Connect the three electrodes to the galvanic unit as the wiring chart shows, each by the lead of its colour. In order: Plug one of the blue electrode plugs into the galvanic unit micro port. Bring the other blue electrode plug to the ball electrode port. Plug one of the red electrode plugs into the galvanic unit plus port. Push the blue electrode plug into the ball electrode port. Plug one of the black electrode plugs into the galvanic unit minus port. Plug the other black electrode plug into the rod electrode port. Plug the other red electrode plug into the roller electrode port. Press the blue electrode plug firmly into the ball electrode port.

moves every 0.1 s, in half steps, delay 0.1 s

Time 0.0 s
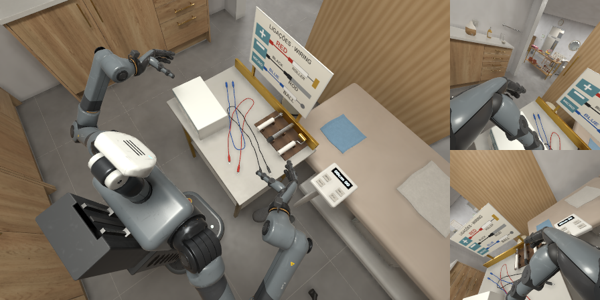C567 R543683310463532587592521532096t517487622i529606624m506607625r482607621e509709189 L445677420584554506514490401096t517513622i529394624m506393625r482393621e352711361

hold
R500496500 L500494500
R500482500e500482500 L500482500e500482500
R500466500e498466501 L500468500e499466498
R500454500e500456500 L500456500e500456500
R499448498e506452500 L500446500e500450506
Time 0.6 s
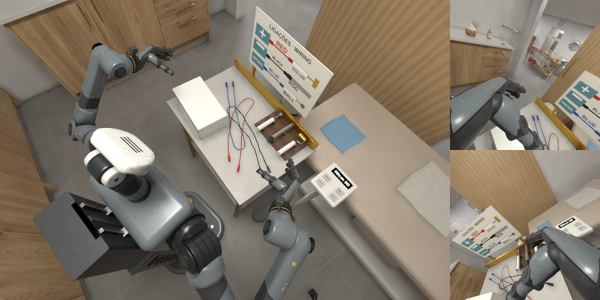C567 R543678310463532587592521532096t517487622i529606624m506607625r482607621e509706189 L445671420584554506514490401096t517513622i529394624m506393625r482393621e352707361

R500450500e506454500 L500448500e500452506
R500456500e502458501 L500456500e501458502
R500460500e498460501 L500460500e499460498
R500460500e498458499 L500460500e499460498
R500462500e498458499 L499462498e501462496
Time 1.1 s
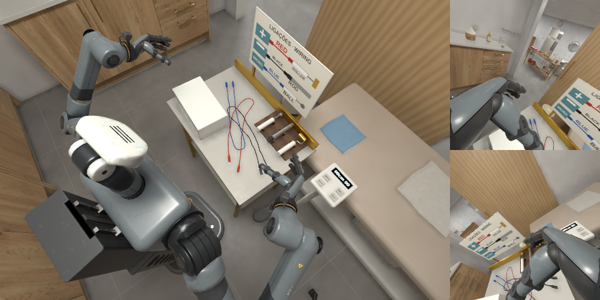C567 R543665310463532587592521532096t517487622i529606624m506607625r482607621e510694190 L445658420584554506514490401096t517513622i529394624m506393625r482393621e352694362

R500472500e491464499 L499472498e499468490
hold
hold
L501500502
hold
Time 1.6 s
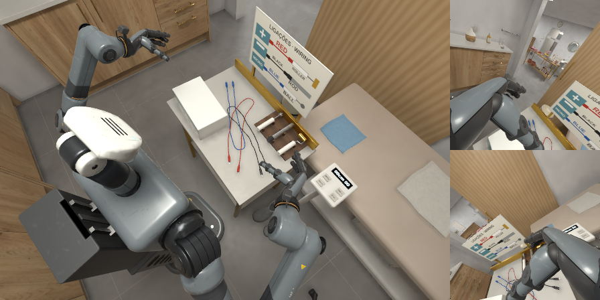C567 R543661310463532587592521532096t517487622i529606624m506607625r482607621e509687189 L445654420584554506514490401096t517513622i529394624m506393625r482393621e352688360

hold
hold
B500500497
B500500491
B499500482
B499500474
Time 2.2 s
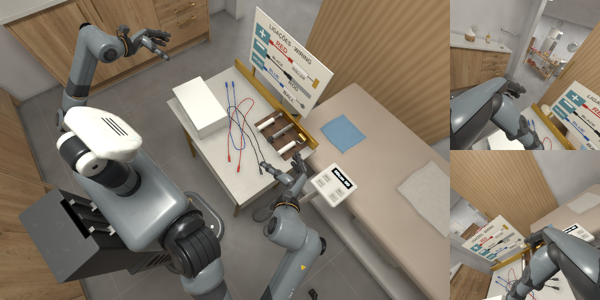C567 R543660309463532587593521531096t517487622i529606624m506607625r482607621e508687189 L446654420584554506513490401096t517513622i529394624m506393625r482393621e353688361

L501500498 B499500468
B499500463
R499500498 L502500499 B499500457
B498500451
B498500446
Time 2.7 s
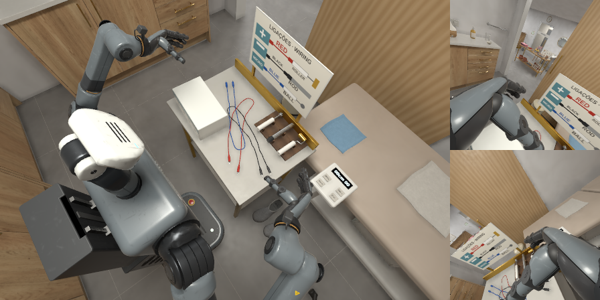C567 R546660295474532591596521519096t517487622i529606624m506607625r482607621e496687180 L464654417584554495501490401096t517513622i529394623m506393625r482393621e363688370

B498500441
L502498499 B498500435
R502500499 B498500431
B498500427
B497500423
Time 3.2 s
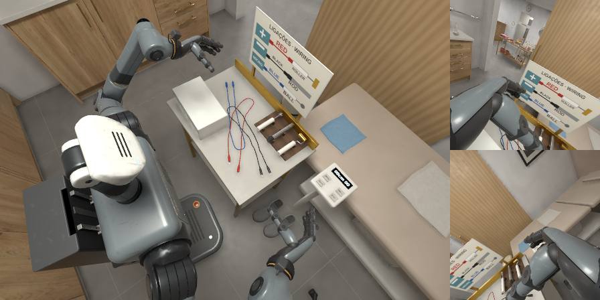C567 R547660268496532595598521497096t517487622i529606624m506607625r482607621e472687167 L494654405581554476478490403096t517513622i529394624m506393625r482393621e386688383

R499498498 B497500420
B497500418
B497500416
B497500415
B498500415
